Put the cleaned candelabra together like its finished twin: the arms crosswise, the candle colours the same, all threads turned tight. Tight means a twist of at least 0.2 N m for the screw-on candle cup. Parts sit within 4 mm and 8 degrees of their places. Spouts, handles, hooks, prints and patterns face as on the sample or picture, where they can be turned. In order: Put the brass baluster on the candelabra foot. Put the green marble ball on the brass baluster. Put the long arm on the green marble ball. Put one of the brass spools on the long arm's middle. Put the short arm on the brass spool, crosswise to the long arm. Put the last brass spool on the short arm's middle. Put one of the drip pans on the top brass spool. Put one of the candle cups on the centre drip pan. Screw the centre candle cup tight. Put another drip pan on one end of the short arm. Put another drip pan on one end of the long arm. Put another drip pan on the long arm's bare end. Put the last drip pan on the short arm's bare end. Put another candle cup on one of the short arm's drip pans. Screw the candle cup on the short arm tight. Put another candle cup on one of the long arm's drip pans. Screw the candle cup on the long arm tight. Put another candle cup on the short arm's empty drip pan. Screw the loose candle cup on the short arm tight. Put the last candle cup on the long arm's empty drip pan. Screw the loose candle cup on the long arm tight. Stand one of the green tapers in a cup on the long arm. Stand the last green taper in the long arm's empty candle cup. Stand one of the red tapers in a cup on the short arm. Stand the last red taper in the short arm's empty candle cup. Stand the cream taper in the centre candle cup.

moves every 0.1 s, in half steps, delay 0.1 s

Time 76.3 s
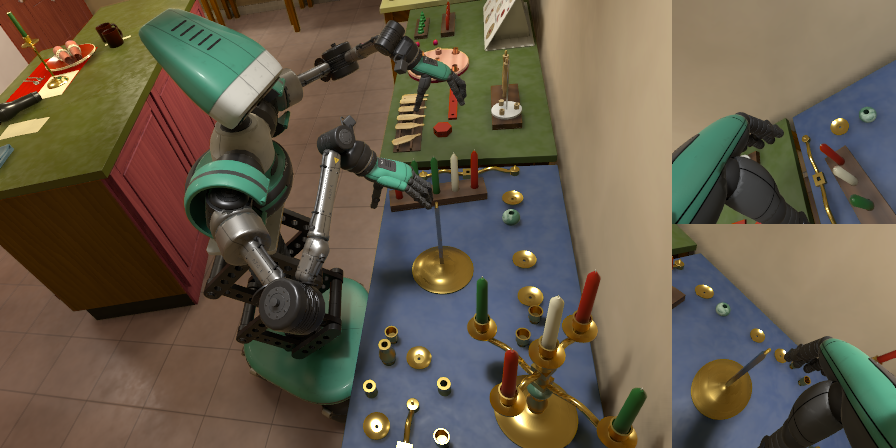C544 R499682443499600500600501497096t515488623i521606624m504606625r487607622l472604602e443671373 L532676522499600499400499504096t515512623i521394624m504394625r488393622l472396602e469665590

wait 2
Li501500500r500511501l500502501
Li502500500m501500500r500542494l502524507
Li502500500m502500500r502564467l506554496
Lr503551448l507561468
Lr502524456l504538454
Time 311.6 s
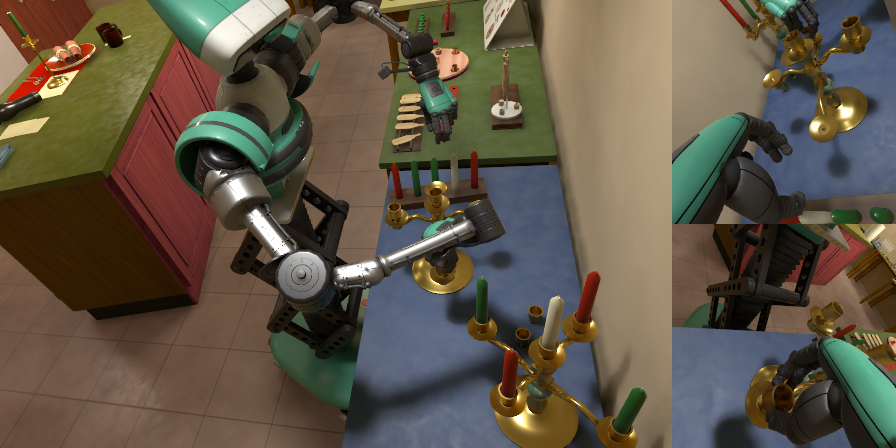C544 R515706414501600502438499578022t516527624i524563625m506565625r490543555l478542551e454656375 L527687507499600501469499595042t516482624i523425625m506425625r490460566l479461560e478627601

Rt500515496i499492498
hold
hold
R500500500500512500500
R500502500500530500500
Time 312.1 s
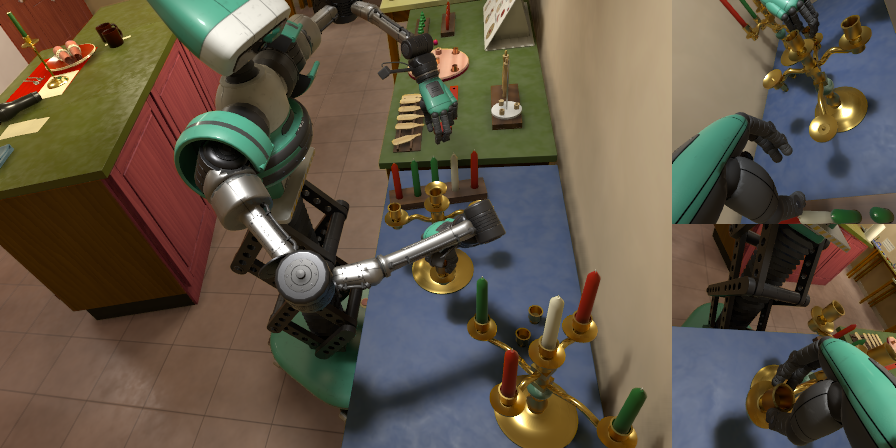C544 R515706414501600502438499578022t515527624i524563626m506565625r490543555l478542551e454657375 L527687507499600501469499595042t516482624i523425625m506425625r490460566l479461560e478627601

R500502502502564502500
R500502502502590502500
R500500502502606502500
R500500500502610502500
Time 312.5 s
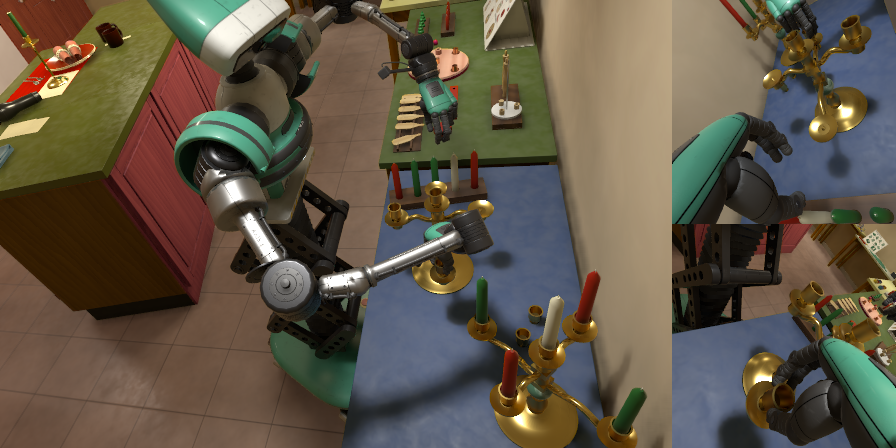C544 R515706414501600502472499596022t515527624i524563626m506565625r490543555l478542551e445657370 L527687507499600501469499595042t516482624i523425625m506425625r490460566l479461560e478627601

R502502500502610502500e411466459
R502502502502608500500
R500502502500604500500
R500502500502600500500
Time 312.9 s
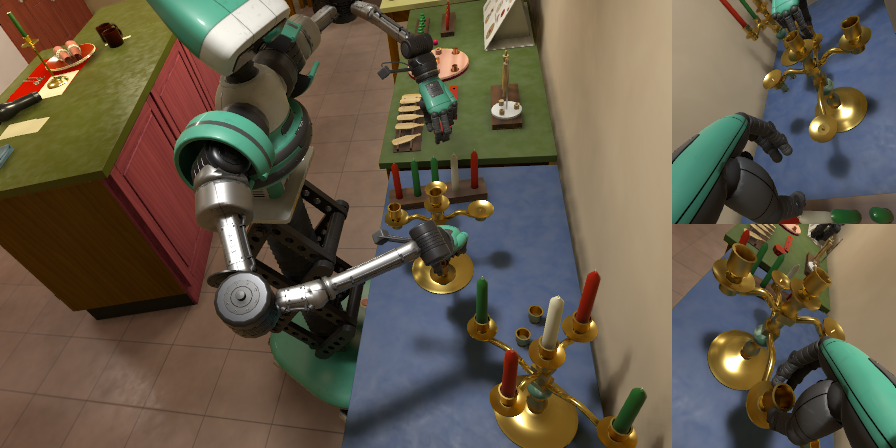C544 R516706414501600501545499590022t514527624i524563626m506565625r490543555l478542551e429651363 L527687507499600501469499595042t516482624i523425625m506425625r490460566l479461560e478626601

R502502500502594502500
R500502500502592502500t503515497
R500502500500594502500
R500502498500602500500
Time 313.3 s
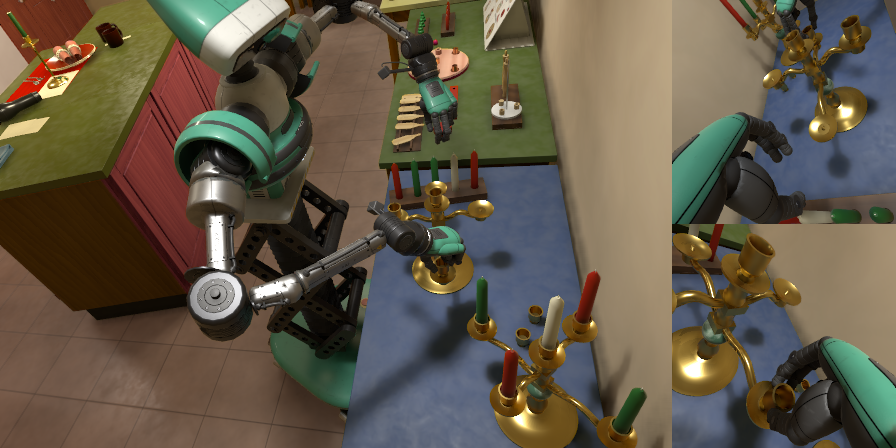C544 R516706414501600502590499543022t514527624i524563626m506565625r490543555l478542551e421647360 L527687507499600501469499595042t516482624i523425625m506425625r490460566l479461560e478626601

R502502498500608500500
R502502498502610500500
R501502496500610502500
R499504496500612502500
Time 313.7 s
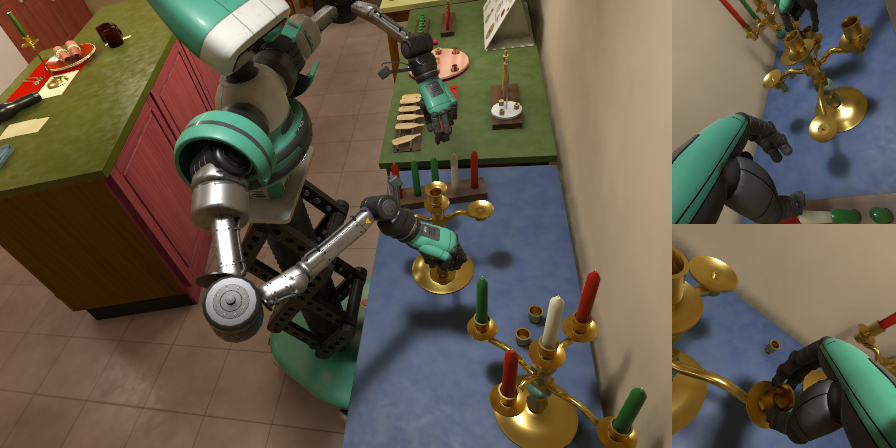C544 R516706414502600502597499474022t515527625i524564626m506565625r490543555l478542551e425655363 L527687507499600501469499595042t516482624i523425625m506425625r490460566l479461560e478626601

R499502496498596502500
R500502498498558502500
hold
hold
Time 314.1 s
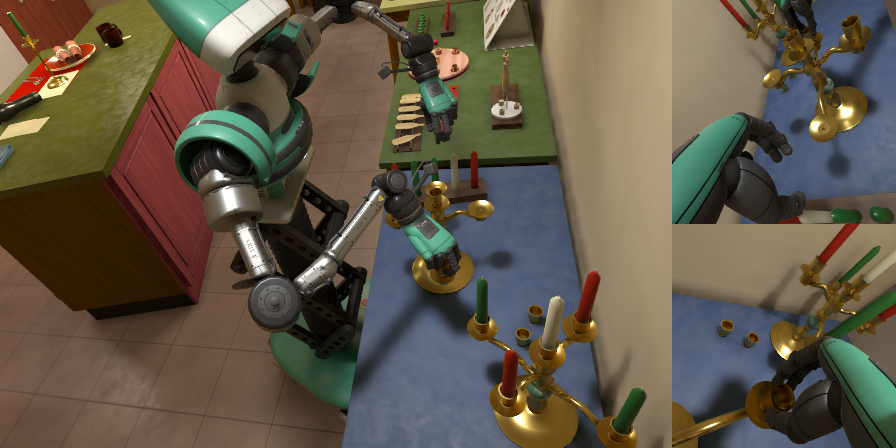C544 R516706414502600502564500423022t515527625i524563626m506565625r490543555l478542551e437668373 L527687507499600501469499595042t516482624i523425625m506425625r490460566l479461560e478626601

R498500498498496502500t502513497i498493498m500495498
R498498498498492502500t500505499i499497499m500498499
R498498498500484500500t499500500i500501500m500501500
R498498498500472500500t499499500m500501500
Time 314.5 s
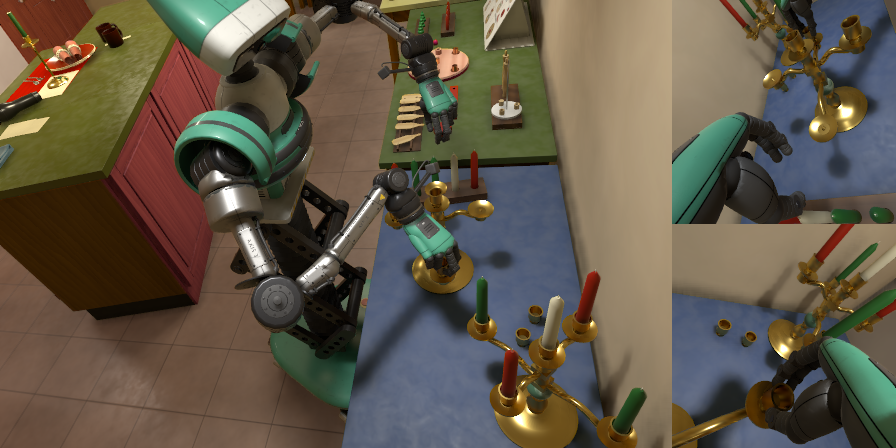C544 R516706414501600501564500424023t516526625i524564626m506565625r490543555l478542551e438668373 L527687507499600501469499595042t516482624i523425625m506425625r490460566l479461560e478626601

R498498498500440500500t499498500i500501500m500502500
R500498500498408500500t499498500i500502500m500502500
R498498500498388498500t499496500i500505500m500504500
R498500502500384498500t499495499i500508499m500505500r500499502l500499501
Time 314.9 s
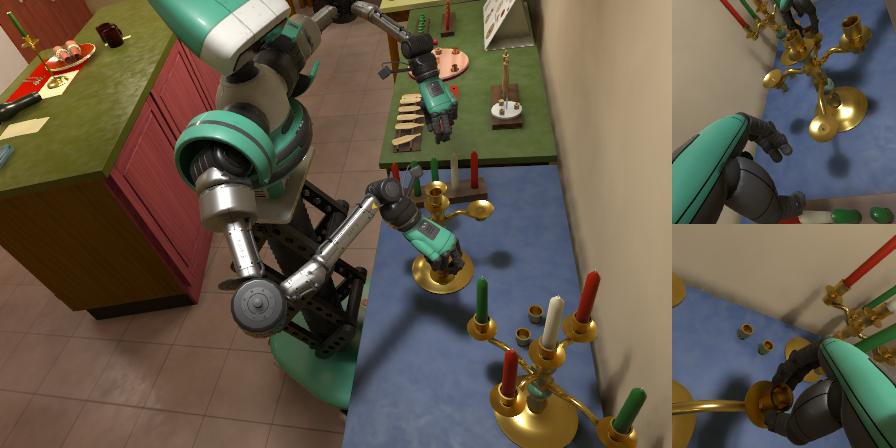C544 R516706414501600501588500452028t515524625i524566626m506567625r490543555l478542551e430661367 L527687507499600501469499595042t516482624i523425625m506425625r490460566l479461560e478626601

R498498502502390498500t500497499i500505499r500498506l501498505
R500496500502400498500t500499500r500498504l500498504e476446482
R502496500502406498500t500501500r500498507l501498506
R504496497500408498500
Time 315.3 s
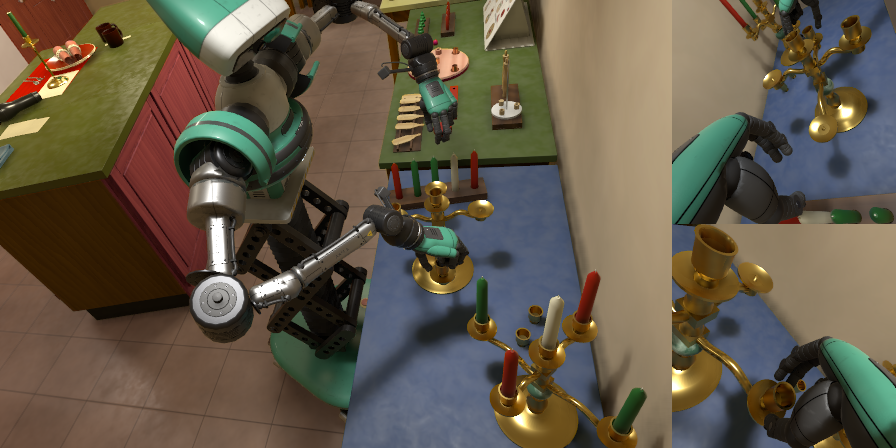C544 R515706414500600501597500525037t515520624i524573625m506572625r490541560l478540555e420648361 L527687507499600501469499595042t516482624i523425625m506425625r490460566l479461560e478626601

R502498500502406498500r500499505l501500504
R502496500502400498500l500500502
R502498500502394498500
R502498502500388498500
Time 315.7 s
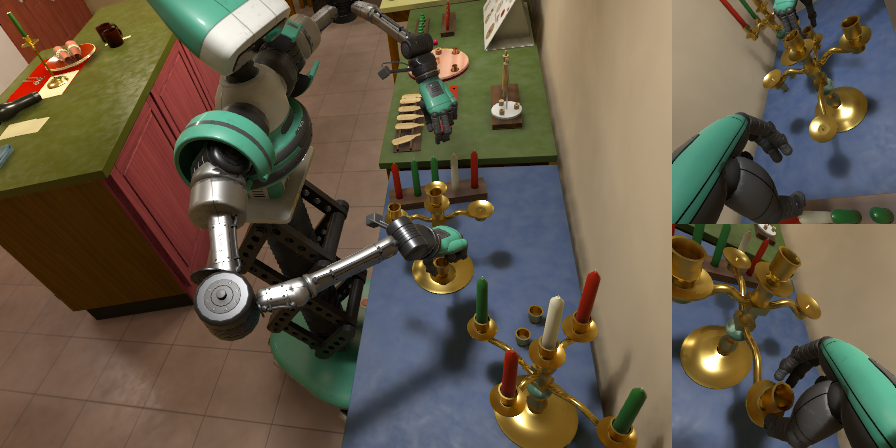C544 R515706414500600501562499578036t515521624i524572625m506572625r490540566l479539559e425649361 L527687507499600501469499595042t516482624i523425625m506425625r490460566l479461560e478626601

R500498502500384498500
R500498502500384498500e595522544
R500500500498384498500e598502545
R500500500498384498500
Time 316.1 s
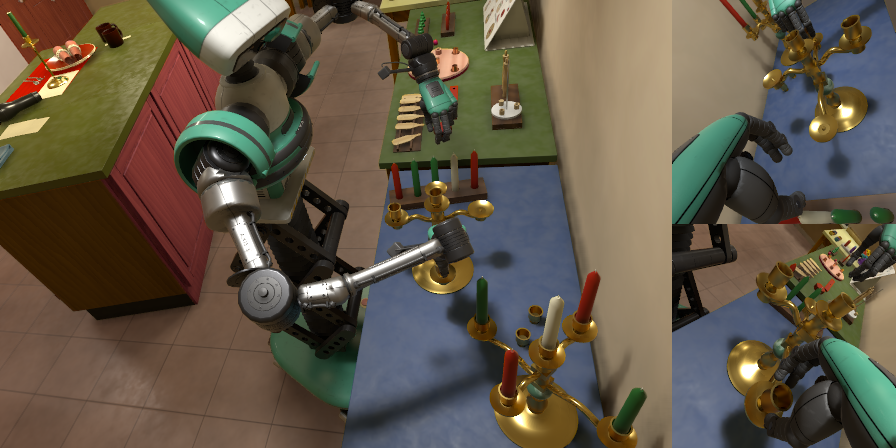C544 R516706414501600503489498599036t515521624i524572625m506572625r490540566l479539559e441656368 L527687507499600501469499595042t516482624i523425625m506425625r490460566l479461560e478626601

R500500500498388498500
R500500500498424498500
R500500498496466501500
hold
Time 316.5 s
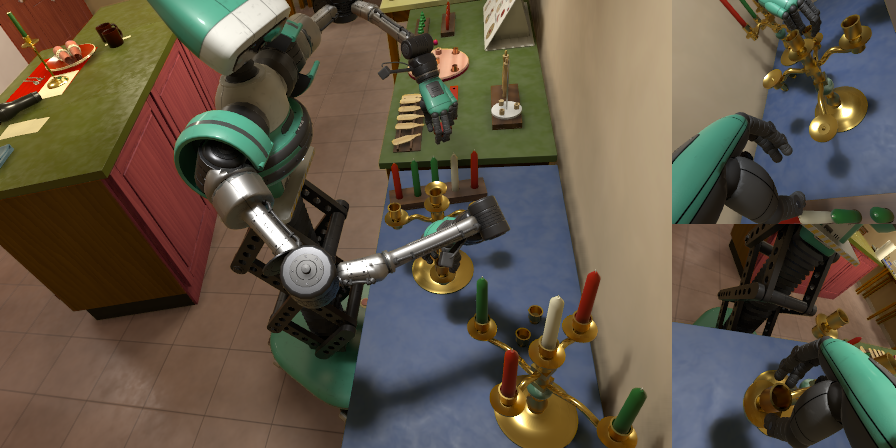C544 R516705414501600503427498568036t515521624i524572625m506572625r490540566l479539559e457656377 L527687507499600501469499595042t516482624i523425625m506425625r490460566l479461560e478626601

hold
hold
R500500500500504500500t500505500i499496500m501495500
R500500502500508500500t500511500i499490500m501490500
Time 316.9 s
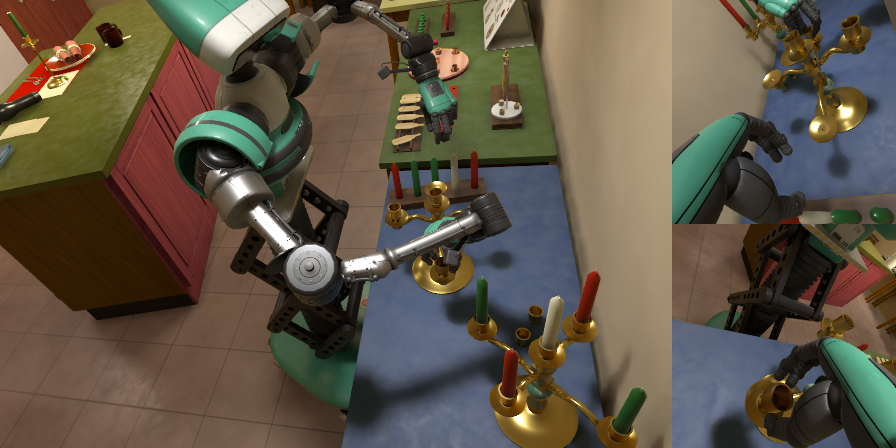C544 R516705414500600502425499566036t515521624i524572625m506572625r490540566l479539559e458655377 L527687507499600501469499595042t516482624i523425625m506425625r490460566l479461560e478626601

R498502500500516500500t500512500i500489500m500488500
R498502500500528500500t500501500i500501500m499500500
R498502498500560500500t501505498i500501499m500500498r500501499l500500499e458498469
R500502498500592502500t502512496i499499498m500498497r500500497l501500497
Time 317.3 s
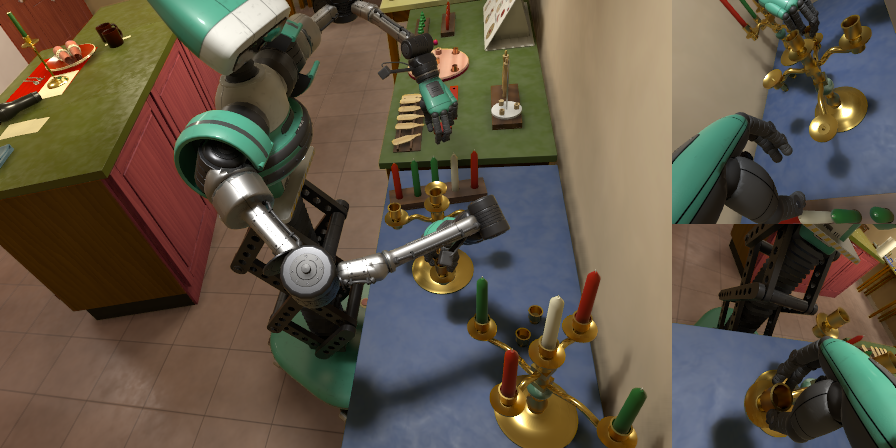C544 R516706414500600502432499574024t514526625i524566626m506565626r490540566l479539559e455656376 L527687507499600501469499595042t516482624i523425625m506425625r490460566l479461560e478626601

R498500498502610502500t502514496i499495499m500495498
R498498500502616502500t502512497r500500497l501501497
R496498501502616502500t502512497i499494499m500494498r500500497l501501497
R498498500502616502500m500493498r500500497e407460458
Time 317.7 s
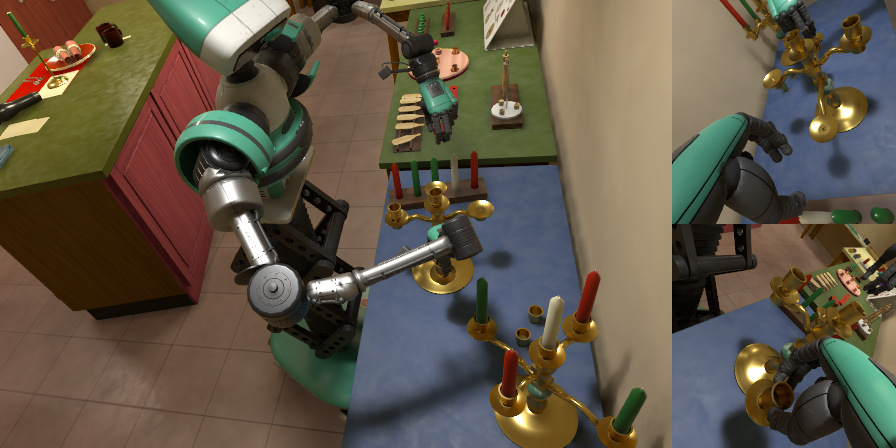C544 R516706414501600501495499600023t514528624i524567625m506566625r490540563l479539556e440655367 L527687507499600501469499595042t516482624i523425625m506425625r490460566l479461560e478626601

R498500502502610500500r500500497l500500498
R498500502502602500500r500500497l500500498
R498500500502596500500
R498500500502592500500
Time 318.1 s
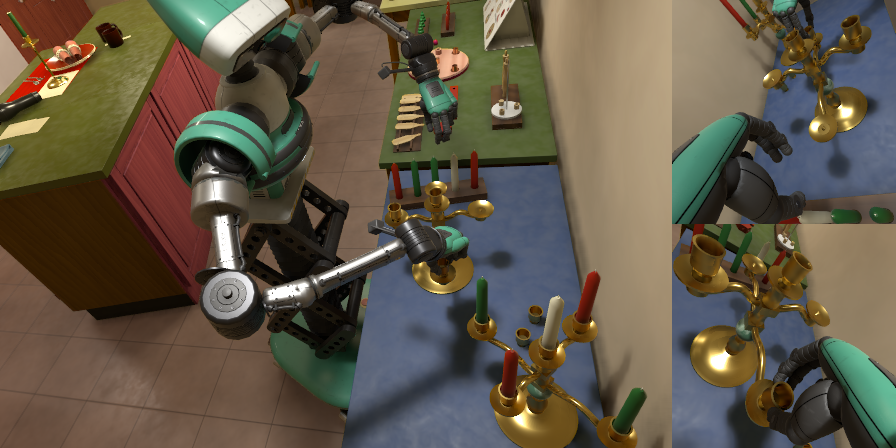C544 R516706414501600501565499576023t514528624i524567625m506565625r491540559l479540553e425647361 L527687507499600501469499595042t516482624i523425625m506425625r490460566l479461560e478626601

R496500503500590500500i499494499r499501498l500501499
R498500502500594502500
R498500502502600500500
R500500500502606500500t501512497r500502499l500501499
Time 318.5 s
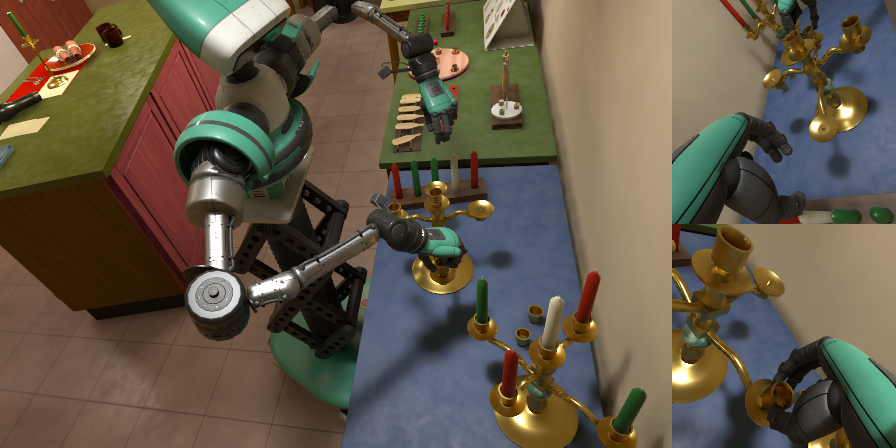C544 R515706414500600501597499524023t514528624i523567625m506566625r490541557l479541552e421646360 L527687507499600501469499595042t516482624i523425625m506425625r490460566l479461560e478626601

R500500500500612500500
R502500500500616502500
R502500498500616502500
R500500498500586500500
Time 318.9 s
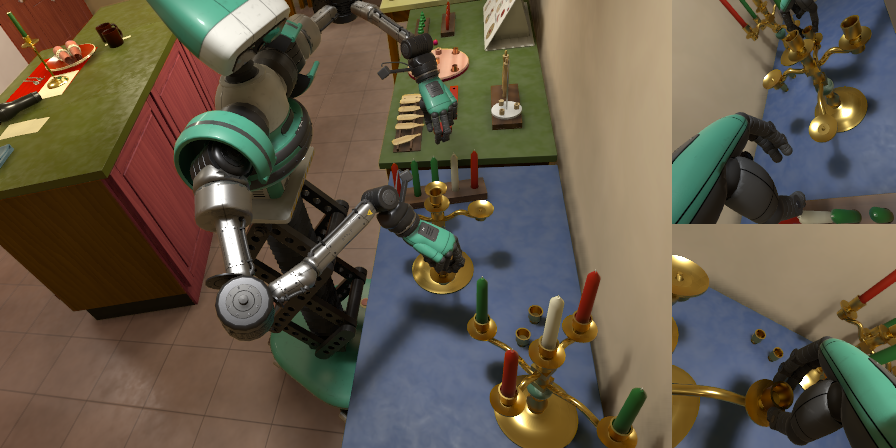C544 R515706414501600502587500451023t514528624i523567625m506565625r490542556l478542551e430658365 L527687507499600501469499595042t516482624i523425625m506425625r490460566l479461560e478626601

R500500498498544500500
hold
R500500498
hold
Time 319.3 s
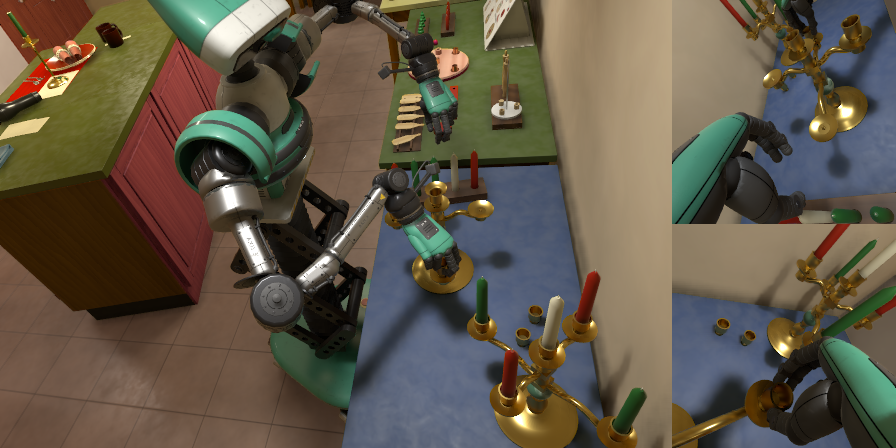C544 R516706414502600502562500422023t514527624i523566625m506565625r490542556l478542551e438666372 L527687507499600501469499595042t516482624i523425625m506425625r490460566l479461560e478626601

R500500498500498500500t500509498i500496499m500497499
R500500498500494500500t500502500i500499500m500499500
R500500498500490500500t500499500i500501500m500501500
R500500500500484500500t500499500i500502500m500502500
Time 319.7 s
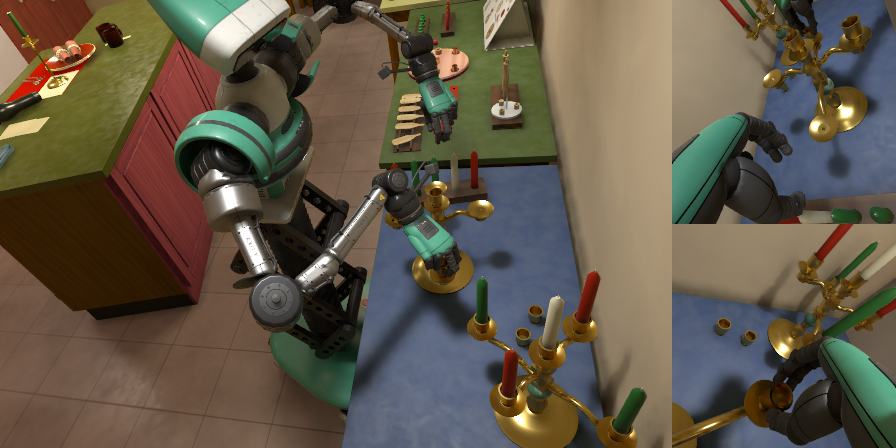C544 R516706414502600501564500423024t515526624i524566625m506565625r490542556l478542551e438665372 L527687507499600501469499595042t516482624i523425625m506425625r490460566l479461560e478626601

R500500500500468500500t500499500i500503500m500503500
R500500500498432500500t499498500i500503500m500503500
R500498500498400498500t499496500i500503500m500504500
R498498502500384498500t499496499
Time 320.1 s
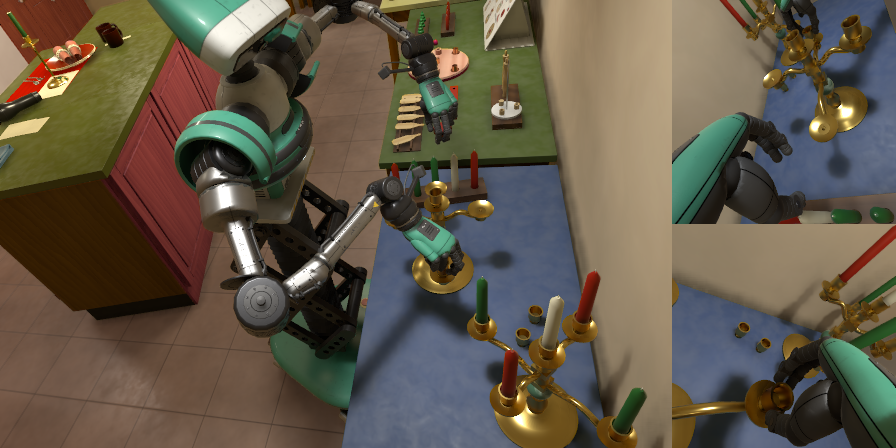C544 R516706414500600501586500448030t515524624i524570625m506568625r490542556l478542551e433661368 L527687507499600501469499595042t516482624i523425625m506425625r490460566l479461560e478626601

R498498502500384498500t500498500i500502500m500503500r500499502l500499502
R500498502500394498500r500498506l501497503e463436476
R502496500502404498500l500498505
R502496500502408498500l500499503
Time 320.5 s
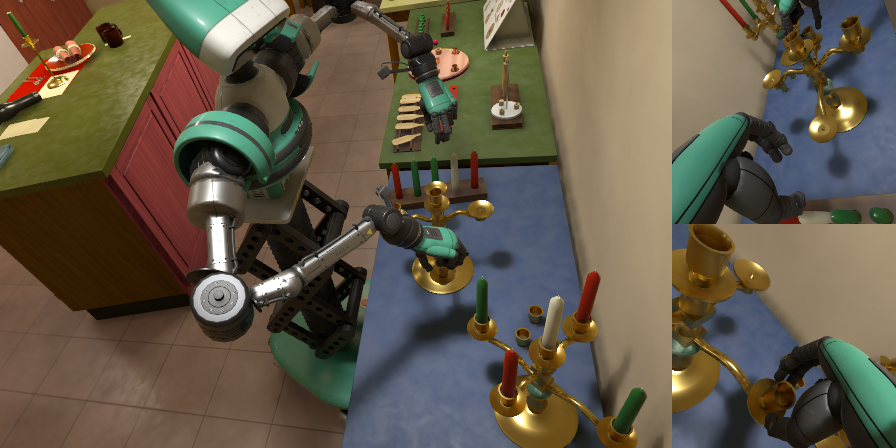C544 R515706414500600500598500521035t514521624i524572625m506572625r490541560l479540553e422648361 L527687507499600501469499595042t516482624i523425625m506425625r490460566l479461560e478626601

R502498500502410498500t501500500r500500502l500500502
R502498500502408498500m500501501r500500502l501500502
R502496500502404498500r500500502
R502498500500396498500r500500502
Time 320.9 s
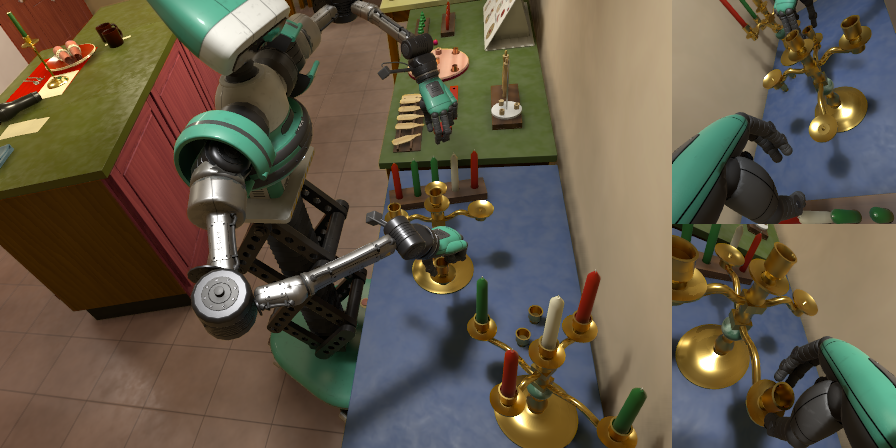C544 R515706414501600501567499575036t515521624i524572625m506572625r490540563l479539557e423646360 L527687507499600501469499595042t516482624i523425625m506425625r490460566l479461560e478626601

R502498502500390498500r500500502l500500502
R500500502500384498500r500500502
R500498500500382498500l500500502e597524543
R500500500498384498500e598506545
